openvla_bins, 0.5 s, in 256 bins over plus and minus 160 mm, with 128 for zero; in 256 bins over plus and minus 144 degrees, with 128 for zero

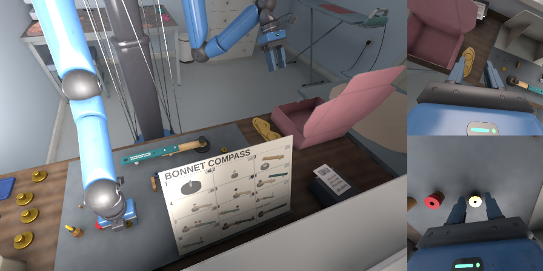R -256 293 610, -5 66 75, 94 -23 26, 44. L 288 -270 713, 29 92 26, -85 37 -38, 45. Base. Camera 689, 4 -66 -75

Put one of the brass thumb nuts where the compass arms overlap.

128 128 128 128 128 128 54 128 128 128 128 128 128 121 128 128 128
